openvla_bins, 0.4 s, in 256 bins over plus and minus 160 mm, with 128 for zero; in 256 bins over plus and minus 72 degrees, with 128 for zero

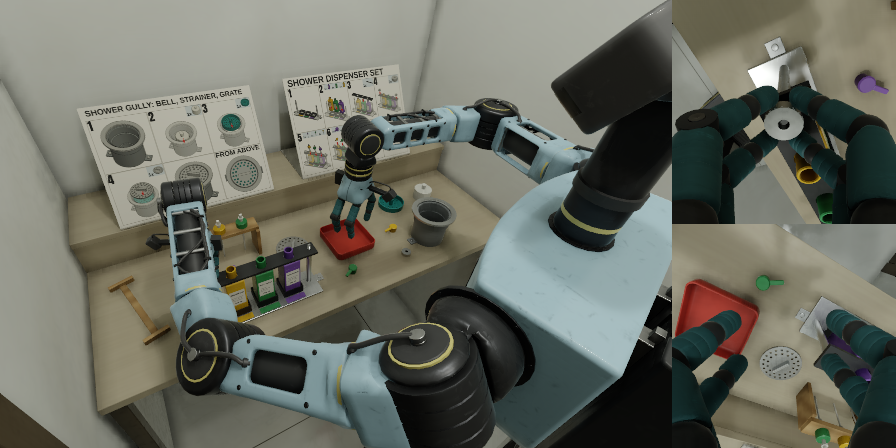R 39 -6 861, -6 75 66, -53 54 -65, 57, tips 19 -37 131, 19 37 131, -19 37 131, -19 -37 131. L -285 118 794, -7 75 66, -10 -66 74, 7, tips 19 11 131, 19 -12 131, -19 -12 131, -19 12 131. Base. Camera 778, 6 -75 -66

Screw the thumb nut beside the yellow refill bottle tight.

128 128 128 128 128 128 132 128 128 128 128 128 128 128 128 128 128 128 128 128 128 128 128 128 128 0 128 124 128 128 132 127 128 129 128 128 124 128 128 128 128
